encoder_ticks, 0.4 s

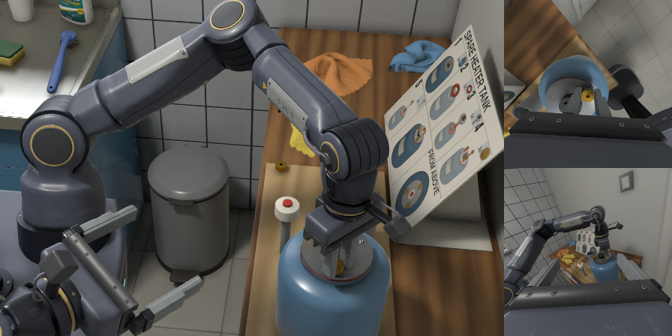R joints 5 -34 -12 143 67 56 81, 299 -138 1173, 63 77 -14, 74 -64 -21, 110. L joints 6 58 59 75 119 -89 9, 525 32 984, 1 0 -100, -73 -68 0, 24. Torso joints 504. Base. Camera 448 -664 1773, -6 75 -66, 100 10 2
2107,1658,1909,3673,2813,2682,2965,110,2117,2710,2715,2906,3398,1036,2148,24,504,0,0,2048

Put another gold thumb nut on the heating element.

2107,1659,1910,3672,2814,2681,2966,110,2127,2725,2742,2907,3377,1023,1960,18,503,0,0,2048
